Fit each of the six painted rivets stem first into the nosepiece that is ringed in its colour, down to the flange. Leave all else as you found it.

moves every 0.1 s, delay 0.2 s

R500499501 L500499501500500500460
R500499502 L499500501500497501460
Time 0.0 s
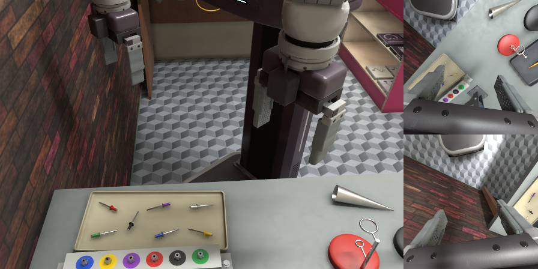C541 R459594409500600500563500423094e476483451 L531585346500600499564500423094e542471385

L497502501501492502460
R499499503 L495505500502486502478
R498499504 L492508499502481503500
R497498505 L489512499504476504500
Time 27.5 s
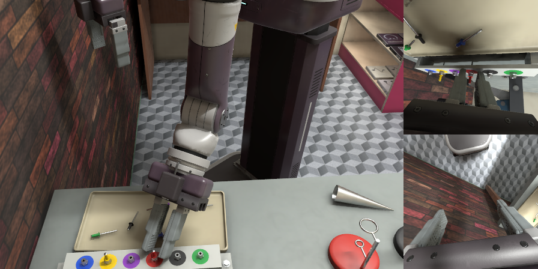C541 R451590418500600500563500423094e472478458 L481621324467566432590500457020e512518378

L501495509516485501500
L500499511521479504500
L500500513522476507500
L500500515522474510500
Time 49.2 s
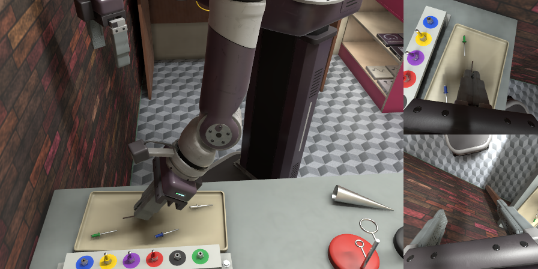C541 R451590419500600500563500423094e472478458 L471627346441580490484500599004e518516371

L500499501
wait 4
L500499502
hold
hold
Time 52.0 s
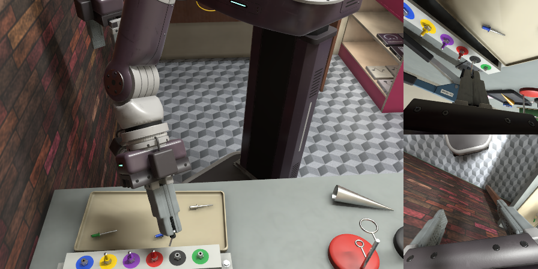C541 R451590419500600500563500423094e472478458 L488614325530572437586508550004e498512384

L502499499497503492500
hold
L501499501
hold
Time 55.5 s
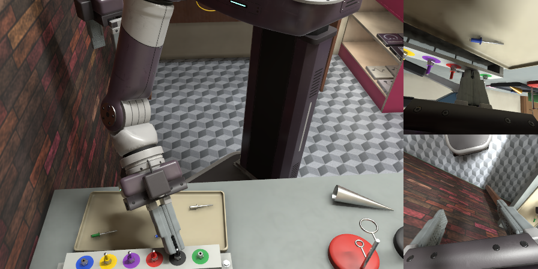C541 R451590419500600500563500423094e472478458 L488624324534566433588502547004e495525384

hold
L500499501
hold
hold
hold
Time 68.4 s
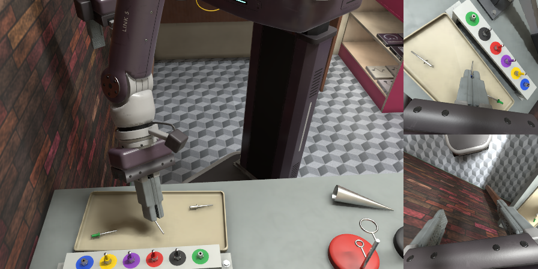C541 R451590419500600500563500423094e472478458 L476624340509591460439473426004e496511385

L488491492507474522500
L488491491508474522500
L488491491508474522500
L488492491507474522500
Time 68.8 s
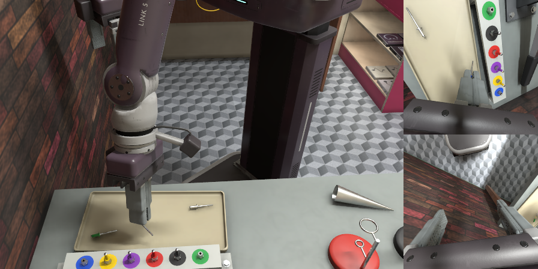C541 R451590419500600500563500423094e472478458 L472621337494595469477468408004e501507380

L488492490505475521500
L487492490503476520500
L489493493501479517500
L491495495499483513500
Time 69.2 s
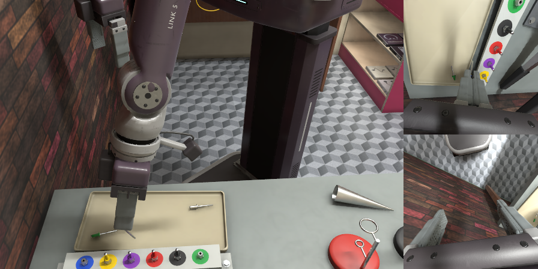C541 R451590419500600500563500423094e472478458 L466618332475592471523476406004e505506376

L492495496497485511500
L492495496497485510500
L491496494497483510500
L490497493497481511500
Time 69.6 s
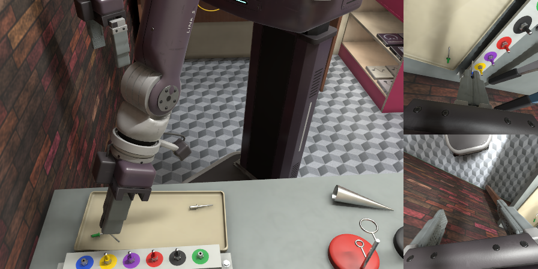C541 R451590419500600500563500423094e472478458 L462616329466586462549481415004e506507378

L490495492496479512500e508522523
Re500501500 L489495492495476513500e500520521
L490492494494472514500e488512514
L490493493493475513500e484510509
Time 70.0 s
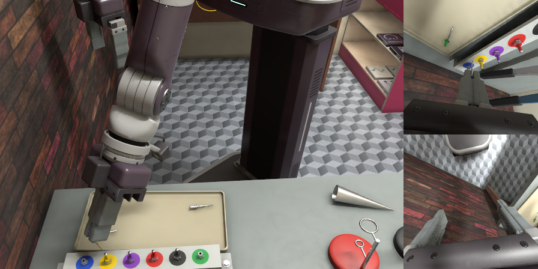C541 R451589419500600500563500423094e472479459 L456614325467576444579491440004e505513383

L492500494494480512500
L494498496496486509500
L497497499497492506500
L499498501498496503500
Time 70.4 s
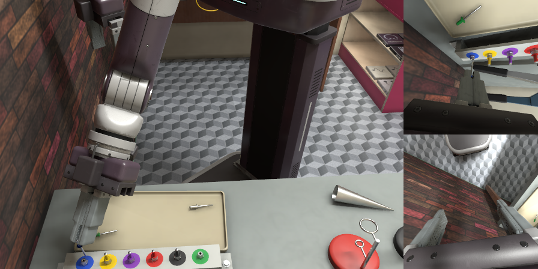C541 R451590419500600500563500423094e472479458 L453614322472568432593500462004e500518387

L500499501
hold
hold
hold
hold
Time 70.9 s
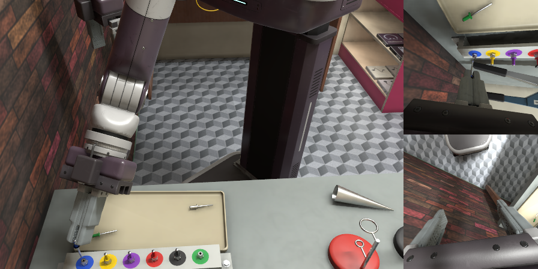C541 R451590419500600500563500423094e472478458 L453614322473566430594502465004e499518387

L502498500
L503498500
hold
hold
L500499501
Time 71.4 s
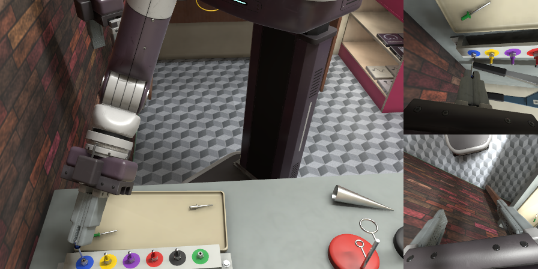C541 R451590419500600500563500423094e472478458 L454613322473566430594502465004e500518387

L500500501
L501502502
L501503502
L501503501
hold
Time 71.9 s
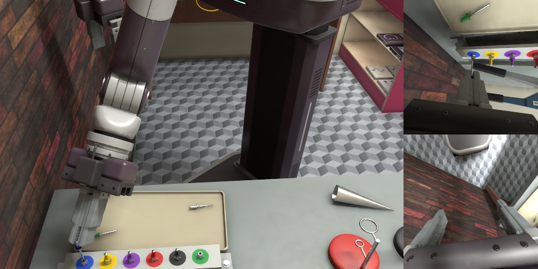C541 R451590419500600500563500423094e472478458 L454615322473566430594501465004e500519387

L500501501
hold
L501500501
L501501501
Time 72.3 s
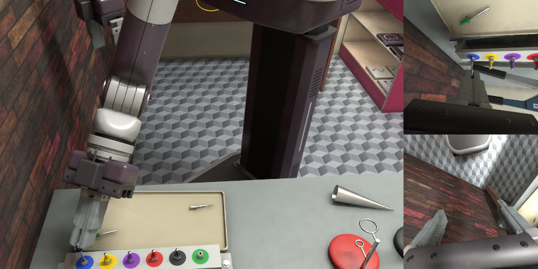C541 R451590419500600500563500423094e472478458 L453616322473566430594501465004e499520387

hold
L501501501
L501502501
L501503501
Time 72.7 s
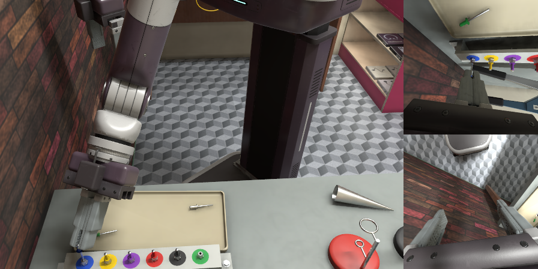C541 R451590419500600500563500423094e472478458 L454616322473566430594502465004e499521387

L500503501
L500503501
L500503501
L501504501
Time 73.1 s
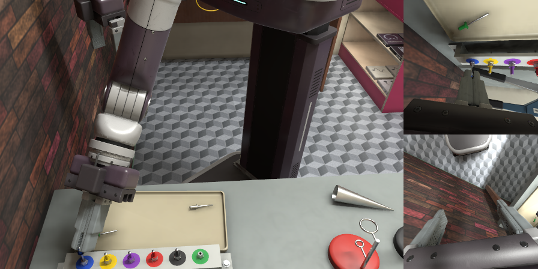C541 R451590419500600500563500423094e472478458 L454618322473566430594501465004e499522387

L501505501
L501505501
L501504501
L501504501
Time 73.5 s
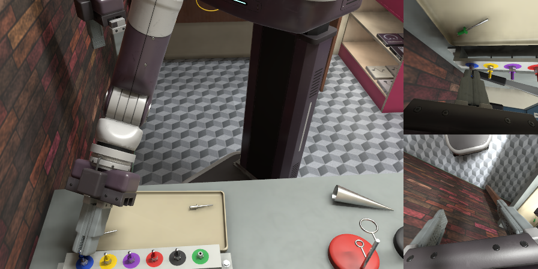C541 R451590419500600500563500423094e472478458 L453621322473566430594502465004e499525387

L501504501
L501504501
L501503501
hold
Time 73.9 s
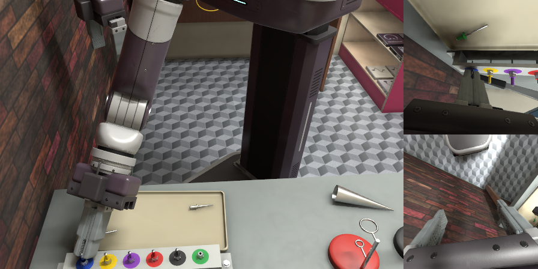C541 R451590419500600500563500423094e472478458 L453623322473566430594501465004e499527386

hold
L501500501500500499516
hold
hold
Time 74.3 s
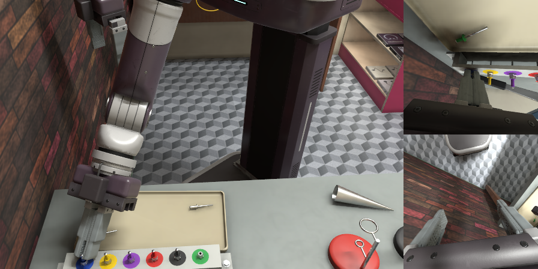C541 R451590419500600500563500423094e472478458 L454623322473566430594501465012e499527386

hold
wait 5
L499499502
hold
hold
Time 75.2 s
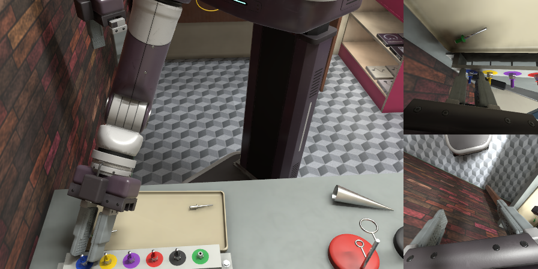C541 R451590419500600500563500423094e472478458 L453623322474566430594501465020e498527387

hold
L502492503
L502485505501501500510
L502488507507507500500
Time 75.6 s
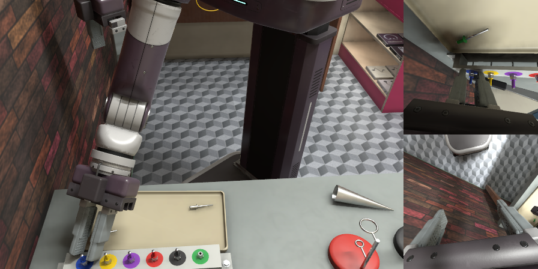C541 R451590419500600500563500423094e472478458 L454621323473566430594501465020e498526387

L503495509513513499500
L503501512518517497500
L504503513519519495500
L504502510514515494500
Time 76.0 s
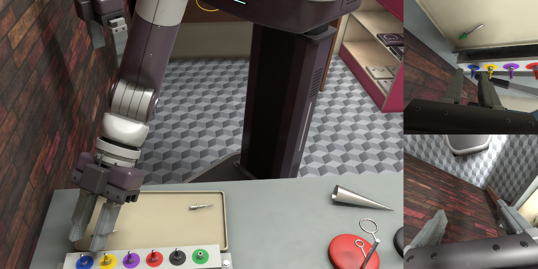C541 R451590419500600500563500423094e472478458 L454620327465577447587506450030e504519384

L504501506507509494500
L502501504504506494500
L501501505503505495500
L500500504502504495500
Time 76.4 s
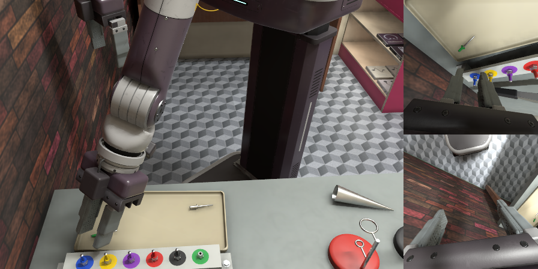C541 R451590419500600500563500423094e472478458 L455621329465587465577505437030e505516380

L501500504502504495500
L502501506503505495500
L501500505503505495500
L503502507504509490500
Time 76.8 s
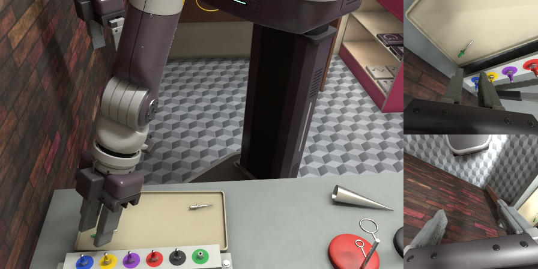C541 R451590419500600500563500423094e472478458 L456622331469590470574503432030e501513376

L505505511507516484500
L505508513510520481500
L504509513511522482500
L503508511510521484500
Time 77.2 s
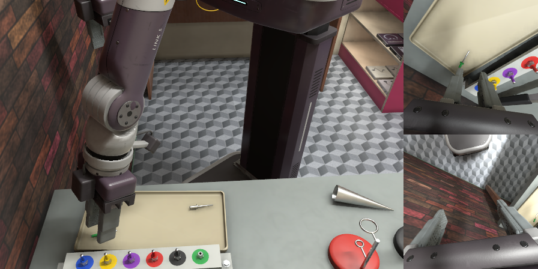C541 R451590419500600500563500423094e472478458 L457624335484598485558497418030e499516376

L503507510509517487500
L502505507507513491500
L502503505504508495500
L501501503502504498500
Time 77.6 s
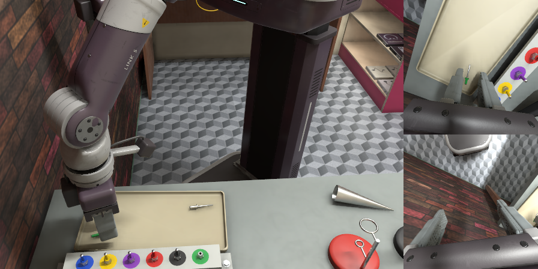C541 R451590419500600500563500423094e472478458 L458628339503600501532500405030e497528376

hold
hold
L501500501499499500487
L501503501499498500500
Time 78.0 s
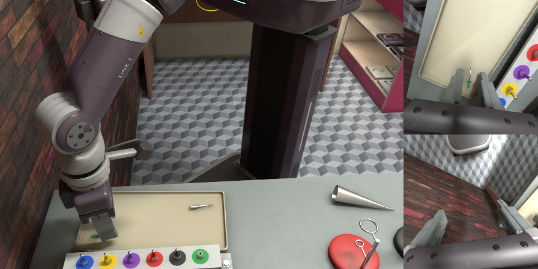C541 R451590419500600500563500423094e472478458 L459628339504600502530501405030e497530376

L501507501500497500500
L501508501500497500500
L500506501
L500503501
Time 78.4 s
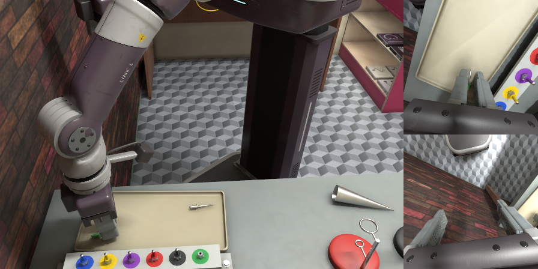C541 R451590419500600500563500423094e472478458 L459631339504600502534500406017e497532376

L501502501
hold
hold
L500498501500500500483
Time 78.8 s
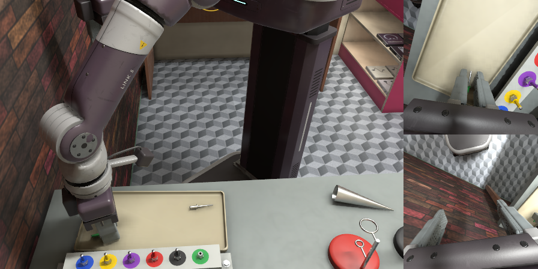C541 R451590419500600500563500423094e472478458 L459633339504600502534500406017e497534376

hold
hold
hold
hold
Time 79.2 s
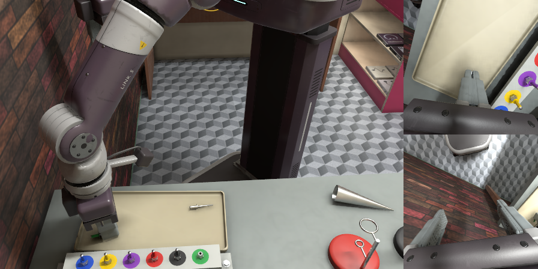C541 R451590419500600500563500423094e472478458 L459633339504600502534500406002e497534376

L501498501
L501496501
L500495501
L500495502
L501497502
hold
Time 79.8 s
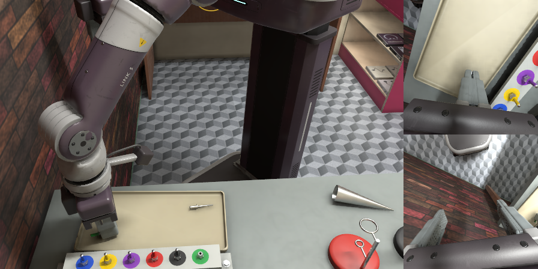C541 R451590419500600500563500423094e472478458 L458631339504600502534500406002e497533376

hold
hold
L500499501499495500500
L500498501499489500500
L500497502500483500500
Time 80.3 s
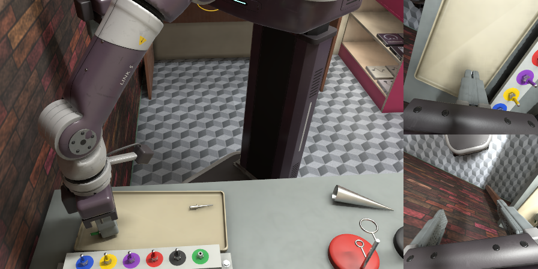C541 R451590419500600500563500423094e472478458 L459631339504600502535500406002e497532376

L500497502500478500500
L499497502499473500500
L498497503498470501500
L498497503499468501500
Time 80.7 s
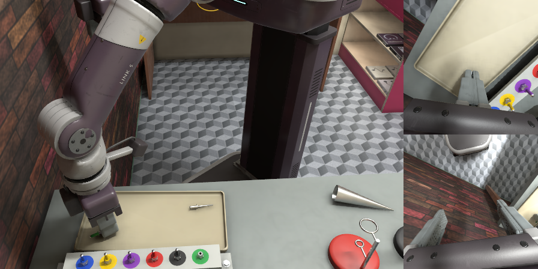C541 R451590419500600500563500423094e472478458 L458631340504600502560500420002e497532376

L499497503499468500500
L499498504499468500500
L498498504499468501500
L498498503500468501500
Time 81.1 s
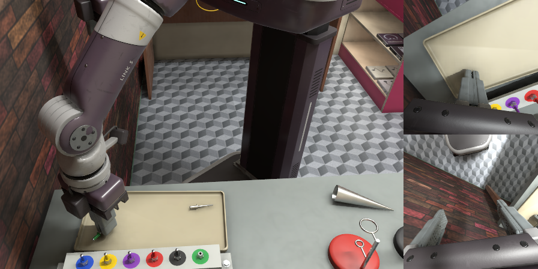C541 R451590419500600500563500423094e472478458 L457630341502600502593499463002e496530377

L498498503500468500500
L498499503500468500500
L498499503499468501500
L498499504500468501500
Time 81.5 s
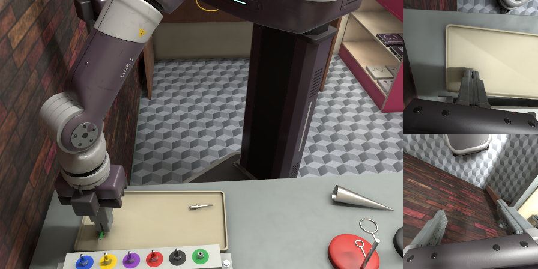C541 R451590419500600500563500423094e472478458 L456630342500600502600500505002e496529377

L499500504500468500500
L499501503500468500500
L498501503500467501500
L498501503500467501500
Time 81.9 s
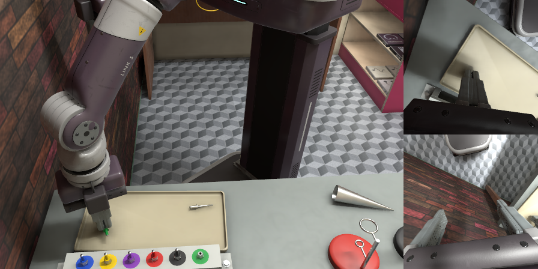C541 R451590419500600500563500423094e472478458 L455630343498600502586500551002e496529377

L499502503500469501500
L500503502501474501500
L500502502501479501500
L500501502500485500500
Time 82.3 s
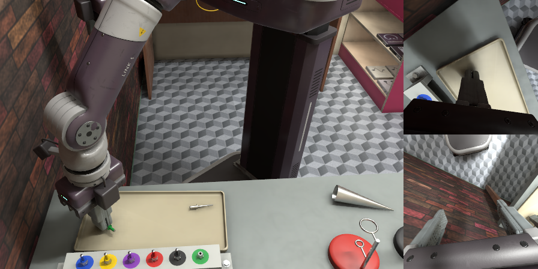C541 R451590419500600500563500423094e472478458 L454632343496600502549501587002e496529377

L500500501500491500500
L500499501
L500499501500499500500
hold
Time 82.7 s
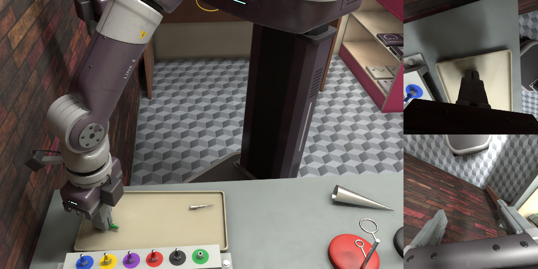C541 R451590419500600500563500423094e472478458 L454632344495600502535500594002e496529377

hold
L501498501500500500514
hold
L500499501
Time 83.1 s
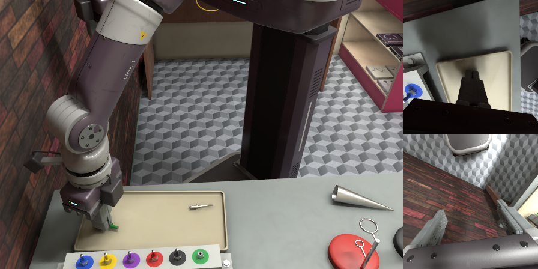C541 R451590419500600500563500423094e472478458 L454632344495600502534500594002e496529378

hold
hold
hold
L501493501500500501500
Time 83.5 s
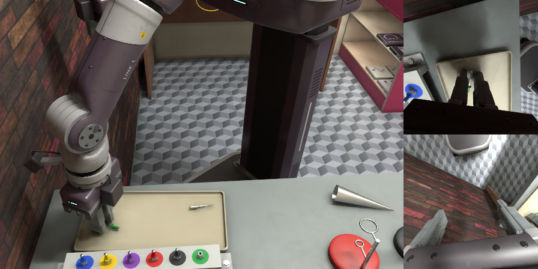C541 R451590419500600500563500423094e472478458 L454632344495600502534500594016e496529378

L502488500502500503514
L504487500506500509500
L506488499509500516500
L508490497510500522500
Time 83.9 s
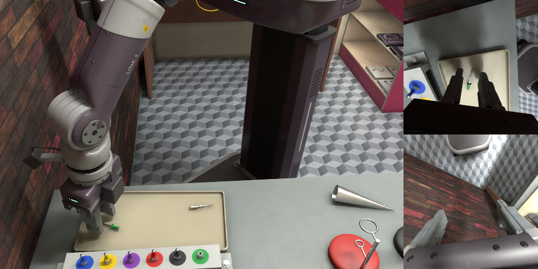C541 R451590419500600500563500423094e472478458 L455629344489599506534498594030e498525376

L509492496510500526500
L508496497507499524500
L506499498505499520500
L504501499503499514500
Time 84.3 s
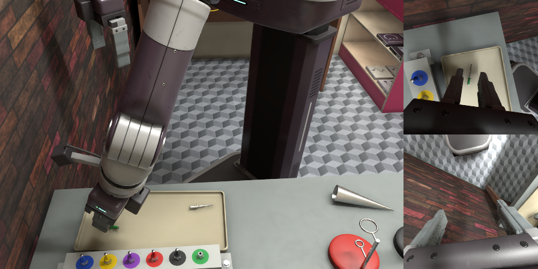C541 R451590419500600500563500423094e472478458 L458626342457588518535498594030e509522367

L502501500502499508500
L500500501501500504500
hold
hold
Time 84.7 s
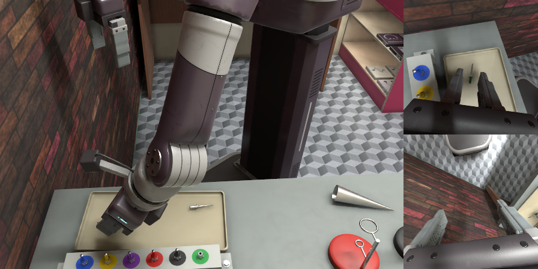C541 R451590419500600500563500423094e472478458 L459627341445581520535500594030e513525364

hold
L501503502499499500489
L502506503
L501506503
L500505501
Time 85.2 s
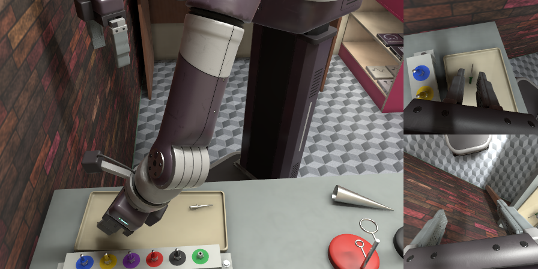C541 R451590419500600500563500423094e472478458 L459628342444581520534501594019e513526364

L500504501
L501503501
hold
hold
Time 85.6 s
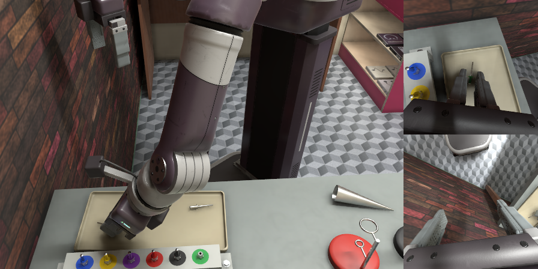C541 R451590419500600500563500423094e472478458 L459630342444581520534501594019e513528364

L500498501500500500481
hold
hold
hold
